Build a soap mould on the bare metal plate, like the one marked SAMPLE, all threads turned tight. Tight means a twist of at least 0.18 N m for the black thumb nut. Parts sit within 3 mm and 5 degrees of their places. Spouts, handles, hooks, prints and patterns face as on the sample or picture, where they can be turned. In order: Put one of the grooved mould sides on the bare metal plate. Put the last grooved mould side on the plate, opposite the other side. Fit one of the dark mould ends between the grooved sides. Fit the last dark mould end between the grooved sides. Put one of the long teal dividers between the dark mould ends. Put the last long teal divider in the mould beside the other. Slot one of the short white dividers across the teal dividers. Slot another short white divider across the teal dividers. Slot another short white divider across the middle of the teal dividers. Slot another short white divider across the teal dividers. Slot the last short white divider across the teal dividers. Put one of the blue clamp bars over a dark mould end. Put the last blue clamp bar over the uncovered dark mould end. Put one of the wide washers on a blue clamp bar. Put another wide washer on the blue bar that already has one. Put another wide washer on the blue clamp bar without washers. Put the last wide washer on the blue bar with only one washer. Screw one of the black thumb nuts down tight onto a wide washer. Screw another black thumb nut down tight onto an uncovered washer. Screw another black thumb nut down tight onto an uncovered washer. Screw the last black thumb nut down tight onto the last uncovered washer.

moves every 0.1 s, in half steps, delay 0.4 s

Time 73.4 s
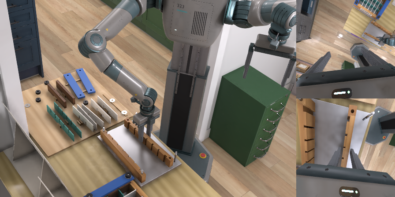C541 R521858591500600501577499564038e456741618 L621722542500600500404500529128e685668598

hold
hold
hold
hold
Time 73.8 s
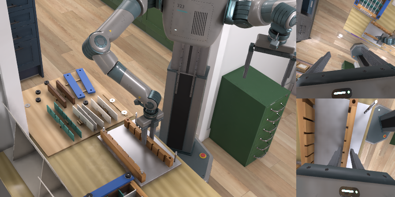C541 R524858588500600501577499564038e461741615 L621722542500600500404500529128e685668598

R496502502
R495502501
hold
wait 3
R501496503
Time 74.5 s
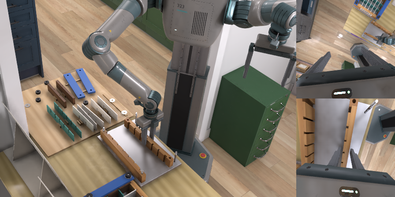C541 R524858587500600501577499564038e461741615 L621722542500600500404500529128e685668598

R502496504497500501462
hold
hold
hold
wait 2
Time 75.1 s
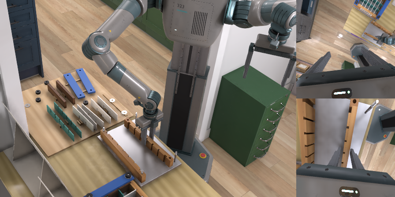C541 R524858587500600501577500564038e461741615 L621722542500600500404500529128e685668598

R501484503
R501468503
R499438502
R500414504
R509392512500502500500
R523388520501504498500e496426495
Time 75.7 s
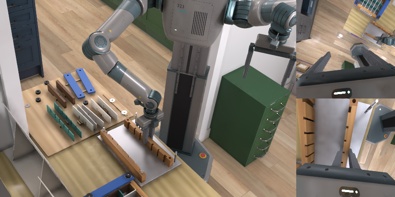C541 R524858588499600500577500564023e461741615 L621722542500600500404500529128e685668598

R540414534501508498500
R551450540502508497500
R544488536503508499500
R527510522500504500500
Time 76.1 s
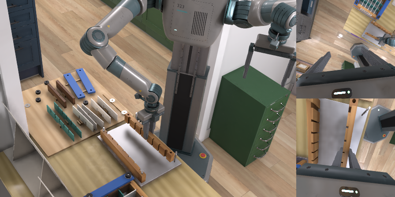C541 R525847588500600500577501564023e458734615 L621722542500600500404500529128e685668598

R510514510499502502500
hold
hold
hold
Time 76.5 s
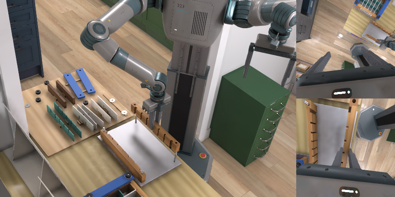C541 R531837593500600501579499561023e460727614 L621722542500600500404500529128e685668598

hold
hold
R501498503501500498500
R501500503502500497500
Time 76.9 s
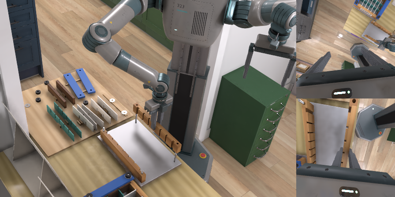C541 R533839594500600500580500560023e462729613 L621722542500600500404500529128e685668598

R499504502501500498500
R499506502500500500500
R499508502499500502500
R499508502
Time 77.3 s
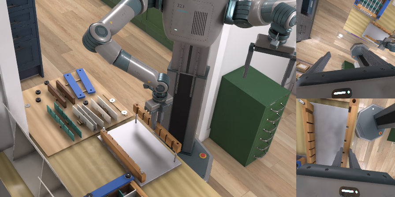C541 R533839594500600500580500560023e462729613 L621722542500600500404500529128e685668598

R498506503
R498504503
R498502503
hold
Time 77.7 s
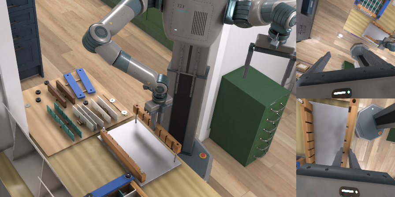C541 R533840594500600501580499560023e462730613 L621722542500600500404500529128e685668598

hold
hold
R501504503
R501510503
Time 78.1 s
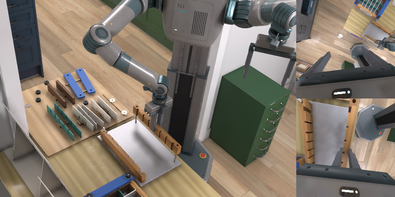C541 R533841594500600501580500560023e462731613 L621722542500600500404500529128e685668598

R500516504
R498516503
R498512503
R499508502
R499506502
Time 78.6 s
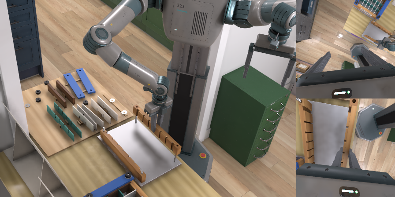C541 R533842594500600501580500560023e462732613 L621722542500600500404500529128e685668598

R499506502
hold
R498502503
hold
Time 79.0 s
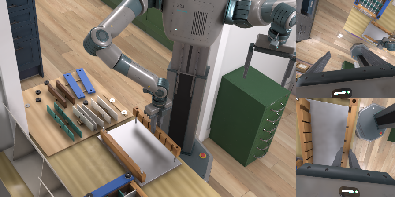C541 R533845594500600501580500560023e463734613 L621722542500600500404500529128e685668598

hold
R497494501
R498488499
R498486499
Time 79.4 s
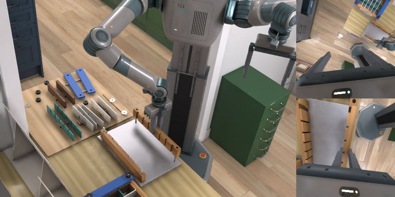C541 R533846594501600500580500560023e462734613 L621722542500600500404500529128e685668598

R500484500
hold
hold
hold
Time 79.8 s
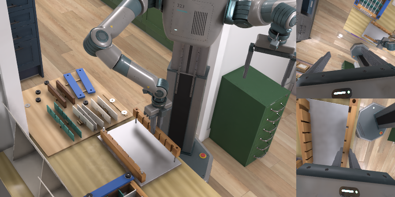C541 R533846593500600501580499560023e463734613 L621722542500600500404500529128e685668598

hold
R500496504
R500496509
R500498509
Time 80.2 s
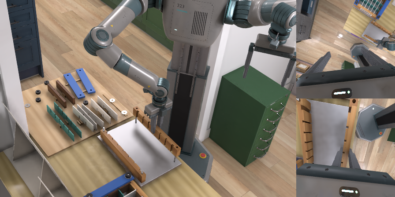C541 R533844593500600501580500560023e463733613 L621722542500600500404500529128e685668598

R500502509
R499502506
hold
hold
R499498502
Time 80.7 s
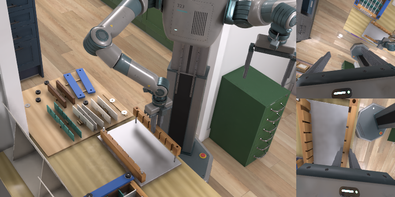C541 R533844594500600501580500560023e463733613 L621722542500600500404500529128e685668598

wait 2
R499498502
R499500502
R499502502
R499504502
R499504502
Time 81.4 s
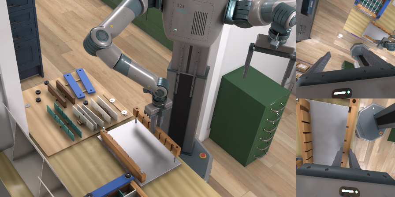C541 R533845594500600501580500560023e463734613 L621722542500600500404500529128e685668598

hold
hold
R498500503
hold
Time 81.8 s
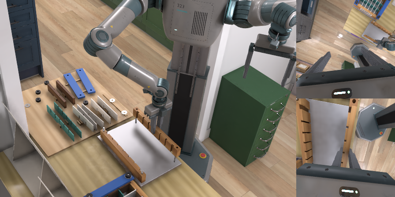C541 R533846594500600501580500560023e463734613 L621722542500600500404500529128e685668598

hold
R501494503
R501488503
R502486504
R501484503
R501488503
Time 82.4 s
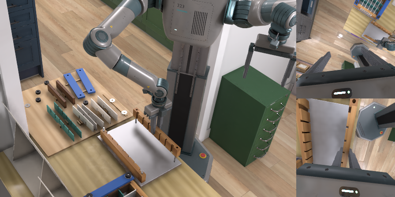C541 R533846594501600500580500560023e462735613 L621722542500600500404500529128e685668598

hold
hold
hold
R496496502
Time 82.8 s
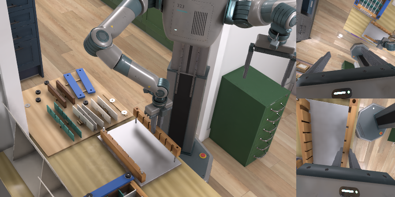C541 R533845594499600501580500560023e463734613 L621722542500600500404500529128e685668598

R494496503
R494498503
R494502503
hold
hold
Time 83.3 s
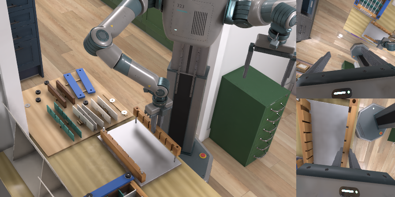C541 R533844594499600501580500560023e463733613 L621722542500600500404500529128e685668598

R498498503
hold
hold
R501496503
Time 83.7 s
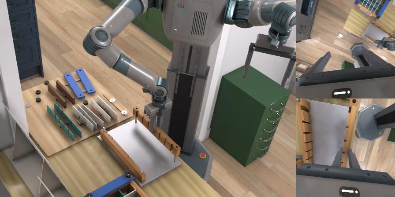C541 R533844594500600501580500560023e462734613 L621722542500600500404500529128e685668598

hold
R502498504
hold
R501500503
R499502502
R499504502
R499504502
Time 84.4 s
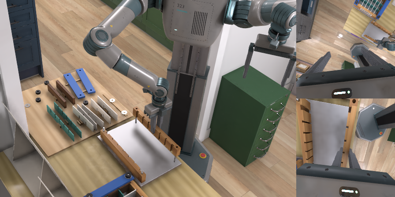C541 R533845594500600501580500560023e462734613 L621722542500600500404500529128e685668598

hold
R498500503
hold
hold
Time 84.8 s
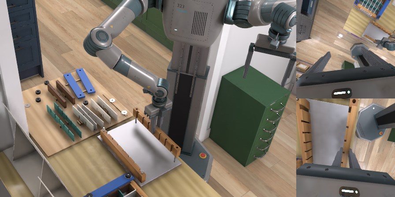C541 R533846594500600501580500560023e463734613 L621722542500600500404500529128e685668598

hold
R501510503
R501524503
R501538503
R498544503e513530498
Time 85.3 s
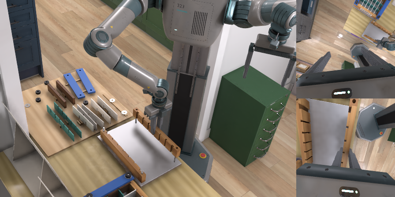C541 R533846594500600501580500560023e463735613 L621722542500600500404500529128e685668598

R498544503
R498540503
R498532503
R499524502
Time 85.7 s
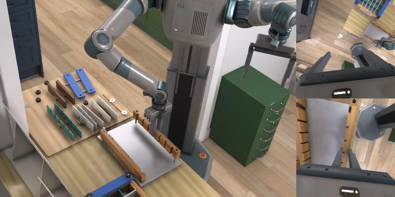C541 R533850594500600501580500560023e464737613 L621722542500600500404500529128e685668598

hold
hold
hold
R499502502498500499511
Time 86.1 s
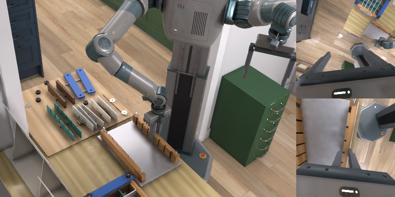C541 R533857594500600501580500560023e465742613 L621722542500600500404500529128e685668598

hold
hold
R498500503
R500496504
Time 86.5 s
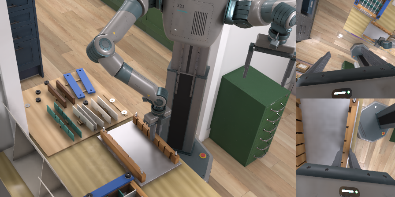C541 R533858594499600501580500560023e466743613 L621722542500600500404500529128e685668598

R500478504
R497454505
R484422512500504500500
R466404524500510500493
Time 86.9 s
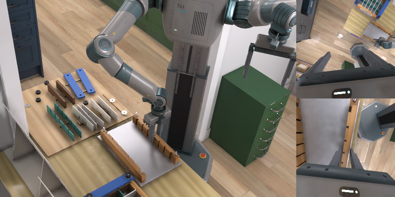C541 R533859593500600500580500560034e466743613 L621722542500600500404500529128e685668598

R432412546500536500500
R402434566500564500500
R379460583502586501500e375480590
R369476589502596501500e370492608
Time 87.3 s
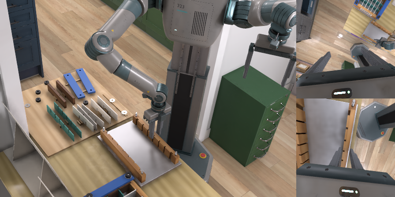C541 R532851594500600500581500559034e464739613 L621722542500600500404500529128e685668598

R367484592502600501500e374498619
R368486590502600501500e379498631
R370488591500602500500
R368490590500600500500
